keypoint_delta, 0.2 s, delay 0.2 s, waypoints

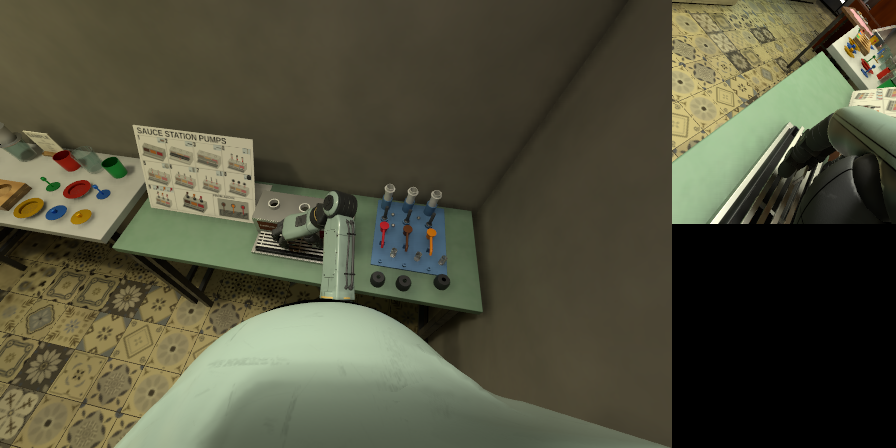R -115 785 451, -1 99 15, -100 -1 4, 107, tips 20 -9 149, 27 105 151, 5 130 148, -16 113 145. Base. Head -8 56. Camera 845, 0 83 56, 100 0 0

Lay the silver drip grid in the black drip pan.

R500502495486499502515499501t499511502i500500500m500487502r500500500 B500500500
